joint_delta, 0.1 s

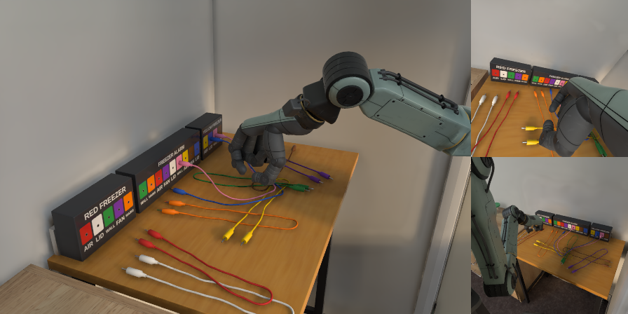R joints -39 -15 130 -28 -81 62, 440 185 135, 17 23 -96, 92 -38 7, 9, tips 22 36 128, 23 77 131, 8 52 89, -13 48 80. Torso joints 720. Camera 131 798 494, 44 -80 -41, -88 -48 0

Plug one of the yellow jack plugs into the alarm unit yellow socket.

R500503507501491495501t499500501i500500500m500501500r500500500 T479
